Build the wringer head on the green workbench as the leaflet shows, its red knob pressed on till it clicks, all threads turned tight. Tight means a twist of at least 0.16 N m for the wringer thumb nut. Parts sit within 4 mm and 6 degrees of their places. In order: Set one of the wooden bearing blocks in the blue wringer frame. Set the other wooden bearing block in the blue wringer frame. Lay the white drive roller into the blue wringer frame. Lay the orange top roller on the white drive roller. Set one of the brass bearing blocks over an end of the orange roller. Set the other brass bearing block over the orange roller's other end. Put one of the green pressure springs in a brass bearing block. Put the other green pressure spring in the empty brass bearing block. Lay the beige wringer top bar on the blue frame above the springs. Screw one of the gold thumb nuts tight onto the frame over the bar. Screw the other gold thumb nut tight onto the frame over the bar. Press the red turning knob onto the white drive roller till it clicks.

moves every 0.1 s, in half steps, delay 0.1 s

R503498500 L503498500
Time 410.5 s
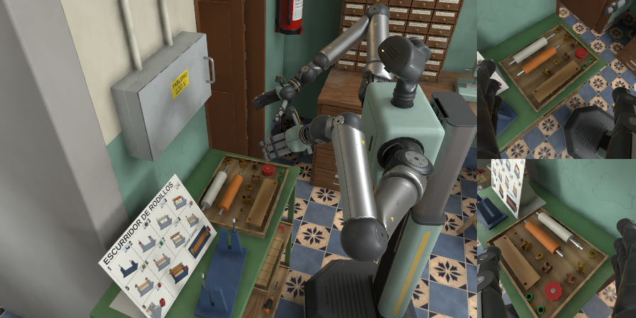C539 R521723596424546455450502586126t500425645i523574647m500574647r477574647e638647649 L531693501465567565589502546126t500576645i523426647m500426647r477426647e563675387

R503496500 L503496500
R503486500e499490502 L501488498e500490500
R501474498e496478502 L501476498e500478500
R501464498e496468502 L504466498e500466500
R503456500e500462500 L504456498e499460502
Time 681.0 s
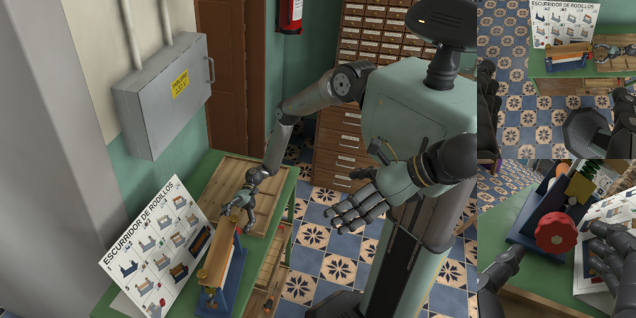C539 R489781496466518407422440517076t500452645i523546647m500547647r477546646e539697559 L551645392433567531543502590126t500576645i523426647m500426647r477426647e644627320

R533446536529510504500
R540434541531512505500
R538436547534508497500
R531444554534502490500
R517450542525500489500
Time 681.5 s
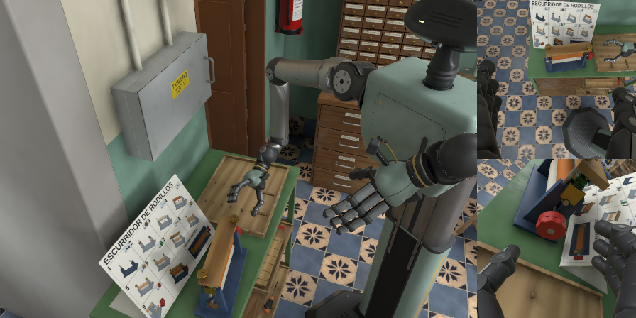C539 R497768508457543420424435506084t500448645i523550647m500550647r477550646e533662576 L550645392433567531543502590126t500576645i523426647m500426647r477426647e644627320

R503458520513498489500
R497474505505496493500
R499490502
hold
R503498500
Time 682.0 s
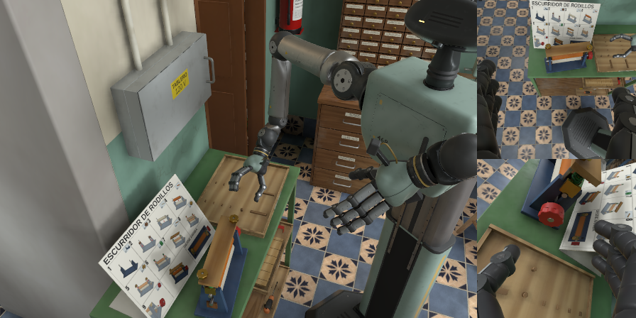C539 R499760514462555426420441497084t500448645i523550647m500550647r477550646e536645580 L550645392433567531543502590126t500576645i523426647m500426647r477426647e644627320

hold
hold
hold
hold
hold
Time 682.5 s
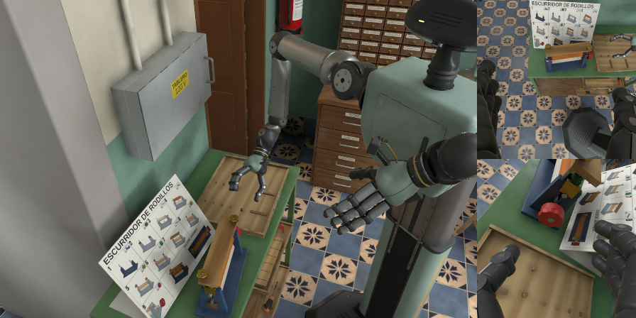C539 R499760514462555426420441497084t500448645i523550647m500550647r477550646e536645580 L551645392433567531543502590126t500576645i523426647m500426647r477426647e644627320

hold
R504498501
hold
hold
hold
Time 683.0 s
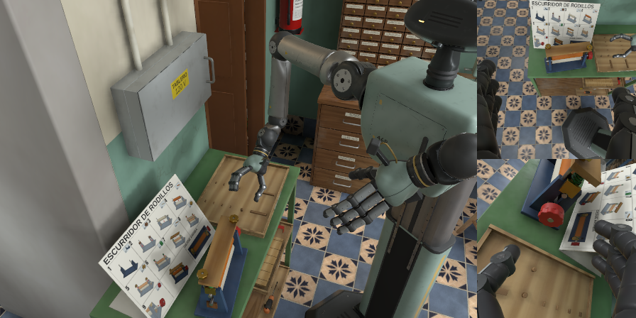C539 R499760514462555426420441497084t500448645i523550647m500550647r477550646e536645580 L550645392433567531543502590126t500576645i523426647m500426647r477426647e644627320

done
